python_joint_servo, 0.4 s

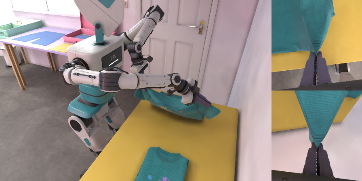R joints 105 16 -113 75 -103 30 -104, 699 32 201, 65 44 -62, -17 88 45, 3. L joints 134 14 -109 123 -68 69 100, 330 39 189, 21 6 -98, 3 -100 -5, 4. Torso joints 311. Base. Camera 752 -856 811, -40 74 -54, 88 47 -1
right.servo_j([1.829, 0.281, -1.966, 1.317, -1.796, 0.529, -1.817])
right.gripper.move(0.003)
left.servo_j([2.332, 0.250, -1.908, 2.155, -1.191, 1.202, 1.750])
left.gripper.move(0.004)
torso.move(0.311)
base.move(0.000, 0.000, 0.000)

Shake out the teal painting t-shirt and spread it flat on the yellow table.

right.servo_j([1.792, 0.369, -1.991, 1.367, -1.846, 0.478, -1.824])
right.gripper.move(0.005)
left.servo_j([2.285, 0.118, -1.923, 2.096, -1.242, 1.153, 1.831])
left.gripper.move(0.006)
